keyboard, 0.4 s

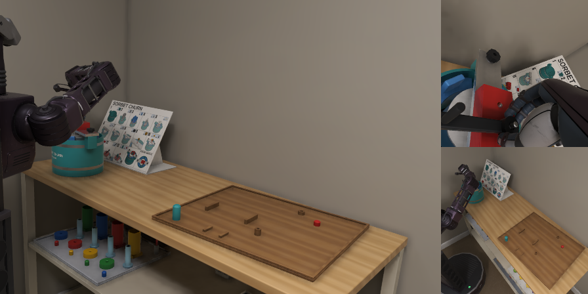R -555 308 1726, 7 100 2, -14 -1 99, 18, tips 14 24 105, 20 54 105, 5 54 105, -9 36 47, -18 35 42. Base. Camera 547, 2 22 97, 100 -7 0

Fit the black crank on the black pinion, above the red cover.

> z16 thumb 0 -13 1 index 1 11 1 middle 0 10 0 ring 0 -1 3 little 0 -1 2
